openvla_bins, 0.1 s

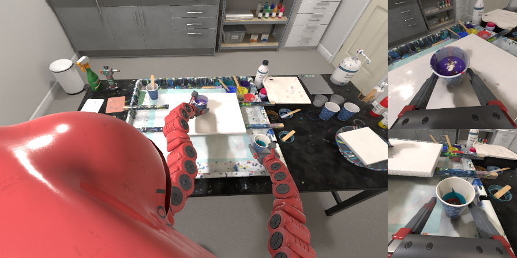R 327 87 922, 0 -36 93, 100 0 0, 80. L 35 -115 984, 38 -21 90, 88 36 -29, 72. Camera 818, 0 -63 -78

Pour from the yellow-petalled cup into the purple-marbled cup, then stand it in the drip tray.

127 130 112 128 128 128 255 123 129 113 129 128 128 254
